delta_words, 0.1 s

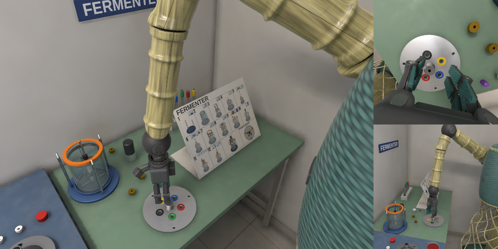R -100 703 560, 0 100 0, -8 0 100, 56. Base. Camera 784, -1 59 80, 100 2 0

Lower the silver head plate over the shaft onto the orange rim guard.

R right 15 down 11 near 9 ccw 5 B500500500
